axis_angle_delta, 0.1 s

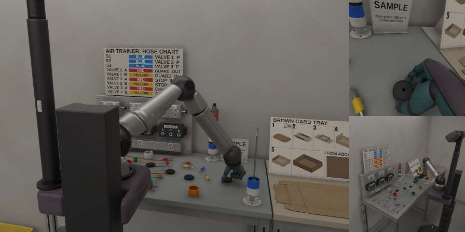R 545 -365 15, 26 34 -90, 80 -60 0, 31, tips 15 13 125, 15 74 126, 7 44 74, -10 41 66, -21 39 59. Base. Camera -801 -381 641, 95 20 -24, 21 -98 1

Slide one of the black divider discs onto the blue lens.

position: 0.0 0.1 0.6; gripper: 1.5; thumb: 0.0 0.8 -0.1; index: 0.1 -0.8 -0.2; middle: 0.0 0.0 -0.3; ring: 0.0 0.0 -0.2; little: 0.0 0.0 -0.2
base: 0.0 0.0 0.0
